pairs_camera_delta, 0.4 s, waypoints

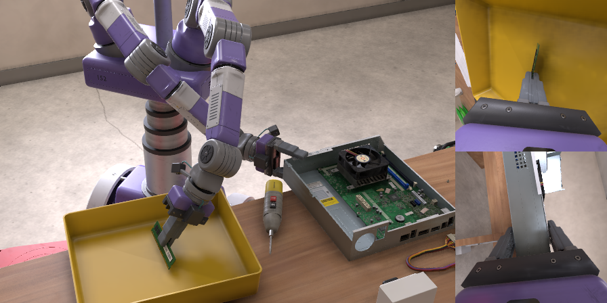R 186 40 1613, 82 32 -47, 0 -82 -57, 67. L -135 192 1384, -53 79 29, 76 29 58, 2. Camera 990, 0 -82 -57

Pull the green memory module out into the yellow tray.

R: position x=+0 y=+1 z=+1 rotation rx=+0.1 ry=-0.1 rz=+0.1 grip=-10 | L: position x=+0 y=+9 z=+7 rotation rx=-0.1 ry=+0.0 rz=-0.1 grip=+15
